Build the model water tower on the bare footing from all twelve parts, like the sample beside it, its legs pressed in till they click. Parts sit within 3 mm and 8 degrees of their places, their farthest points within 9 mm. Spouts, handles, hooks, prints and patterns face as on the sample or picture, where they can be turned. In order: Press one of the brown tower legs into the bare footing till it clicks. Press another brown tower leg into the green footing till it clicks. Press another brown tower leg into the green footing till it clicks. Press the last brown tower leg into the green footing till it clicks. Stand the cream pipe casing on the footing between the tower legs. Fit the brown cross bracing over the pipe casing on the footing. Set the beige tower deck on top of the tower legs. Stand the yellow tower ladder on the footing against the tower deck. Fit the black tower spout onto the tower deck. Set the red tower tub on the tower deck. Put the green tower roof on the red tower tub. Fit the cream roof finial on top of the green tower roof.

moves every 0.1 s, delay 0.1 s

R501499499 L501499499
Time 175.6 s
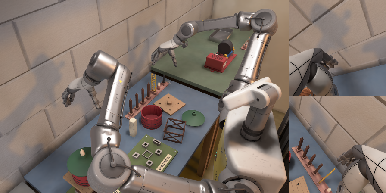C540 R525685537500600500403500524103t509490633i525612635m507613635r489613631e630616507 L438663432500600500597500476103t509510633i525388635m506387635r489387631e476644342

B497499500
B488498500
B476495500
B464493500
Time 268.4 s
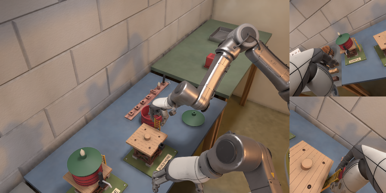C540 R512704446498600498419500558014t515530634i517571635m507549568r489546560e601622485 L523663343500600500597500476103t509510633i525388635m506387635r489387631e580651263

R502508501t500514496
R501508500t500514496
R501508500t500514496
R501505501t500514496
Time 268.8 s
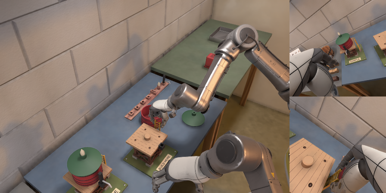C540 R512707446498600498419500558014t515530634i517571635m507549568r489546560e600623485 L523663343500600500597500476103t509510633i525388635m506387635r489387631e580651263

Rt500514496
Rt500514496
Rt500514496
Rt500509498i501491498
Rt500502500i500498500
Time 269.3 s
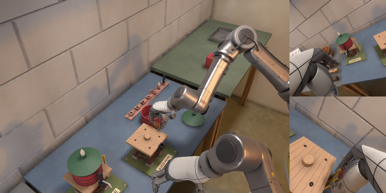C540 R512709446498600498419500558014t515530634i517571635m507549568r489546560e599624485 L523663343500600500597500476103t509510633i525388635m506387635r489387631e580651263

R501499501500501500500t500499500i500501500
hold
Rt500499500i500501500
Ri500501500
Rt499497500i500504500
Rt499493500i500507500m500499505r500499504
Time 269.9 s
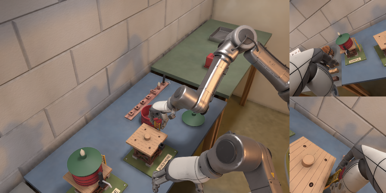C540 R512709446498600498419500559017t515527634i517574635m507549568r489546560e599623485 L523663343500600500597500476103t509510633i525388635m506387635r489387631e580651263

Rt499492500i500508500m500499506r500499506
Rm500500506r500499506
R501497500m500500507r500499506
R501488500r500499505
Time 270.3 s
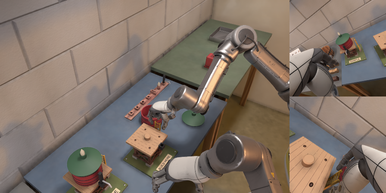C540 R512709446498600498419500559029t514520634i516582635m507548574r489545567e599623485 L523663343500600500597500476103t509510633i525388635m506387635r489387631e580651263

R502478502t501504500i500499500m500499505r500499504
R504471514t501506500i500495500
R505472527e517491514
R506485541t501504500i500495500e518497522
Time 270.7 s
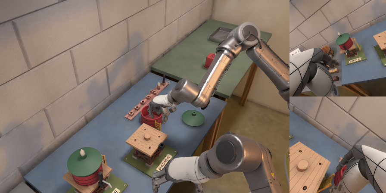C540 R513700449498600498419500559023t514524634i517579635m507547580r489544571e602621486 L523663343500600500597500476103t509510633i525388635m506387635r489387631e580651263

R507498550t501503500i500495500e517505528
R508507554t500503499i500497499e517510531
R508509554500499499500t500499500i499500500e517511529
R508509553t500501500i500499500
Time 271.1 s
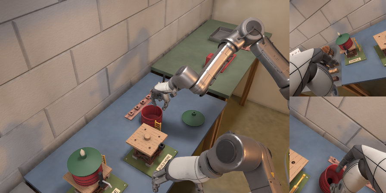C540 R515700469498600498419500559017t515528634i517574635m507547580r489544571e611621498 L523663343500600500597500476103t509510633i525388635m506387635r489387631e580651263

R508508553501500500500t500506499i500494499m500500499r500500498
R508508553t500500501i500499500m500500501r500499500
R508509554t500501500i500499500m500500501r500500501e516512522
R507508553t500498501i500502501r500500501e516511519
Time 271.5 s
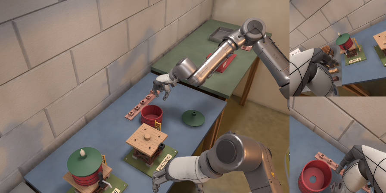C540 R518703491499600498419500558014t515529634i517572635m507547580r489543571e619626510 L523663343500600500597500476103t509510633i525388635m506387635r489387631e580651263

R508508552t500499500e515517521
R508508552501500500500e515523523
R508509554e514520520
R508509554e512515515
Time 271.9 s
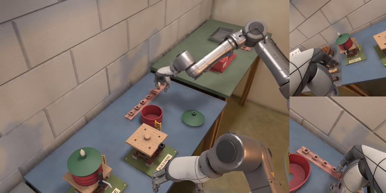C540 R521707514499600499419500558016t515528634i517574636m507547580r489543571e627633519 L523663343500600500597500476103t509510633i525388635m506387635r489387631e580651263

R507508552500499500500e510512511
R507508552e507512509
R508508552501500500500e505512508
R508508552e503512507
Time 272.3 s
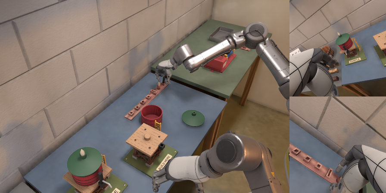C540 R523711536500600499418501557016t515527634i517574636m507547580r489543571e632638524 L523663343500600500597500476103t509510633i525388635m506387635r489387631e580651263

R508508552e500512506
R507508552e498513505
R507507549e495513504
R506506539501500500500
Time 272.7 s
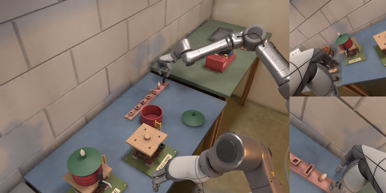C540 R526715558500600499418501557016t515527634i517574636m507547580r489543571e633643527 L523663343500600500597500476103t509510633i525388635m506387635r489387631e580651263

R505503527
R502501513
hold
R501498499
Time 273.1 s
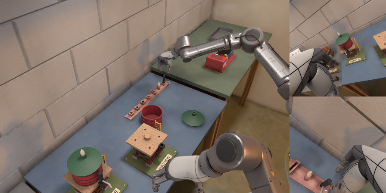C540 R527717568500600499418501557016t515527634i517574636m507547580r489543571e632646528 L523663343500600500597500476103t509510633i525388635m506387635r489387631e580651263

hold
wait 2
R500499498
R500499497
hold
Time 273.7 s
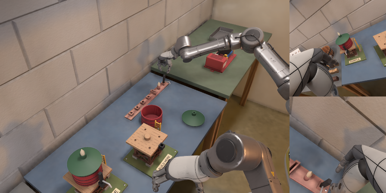C540 R527717568500600500418500557016t515527634i517574636m507547580r489543571e632646528 L523663343500600500597500476103t509510633i525388635m506387635r489387631e580651263

hold
hold
R503508499t501504500i500496500
R504518498t500503499i500497499
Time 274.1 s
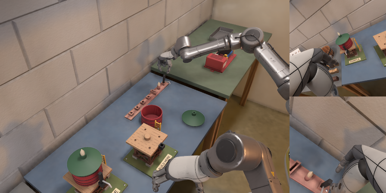C540 R527717567500600500418500557016t515527634i517574636m507547580r489543571e632646528 L523663343500600500597500476103t509510633i525388635m506387635r489387631e580651263

R503524498t501509498i501492498m500500498r500500498
R502522499t500502500i499498500m500501500r500499500
R501513499t500502501i499498501r500500501
R501505499t500500501i499499501m500500501r500500501
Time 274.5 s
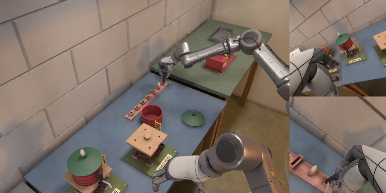C540 R528727567500600500418500557008t516533633i517568635m507547580r489543571e632650529 L523663343500600500597500476103t509510633i525388635m506387635r489387631e580651263

Rt500503500i500495500
Rt501504500i501494500
Rt501504500i501495500
Rt501504500i501495500
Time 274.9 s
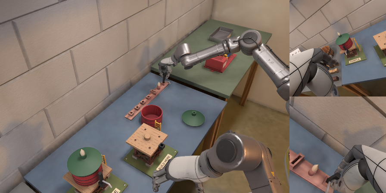C540 R528727567500600500418500557003t516536634i517564636m507547580r489543571e632650530 L523663343500600500597500476103t509510633i525388635m506387635r489387631e580651263

Rt501504500i501494500
Rt500504499i500494498m500500499
R501497500t501510496i502489495m500500497r500500497
R501488500t502517494i503484493m500500496e498495497
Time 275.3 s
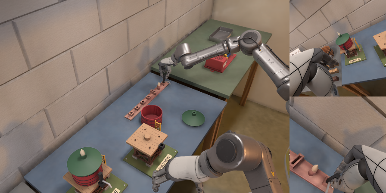C540 R528727567500600500418500557001t516537635i517561636m507547580r489543571e632650530 L523663343500600500597500476103t509510633i525388635m506387635r489387631e580651263

R501474499t502517494r500500497e500489496
R501459496t501516494m500500497r500500497e502485495
R501452492t501516495i502484494m500500497r500500497e504484495
R499459475t501515495m500500497r500500497e504482494
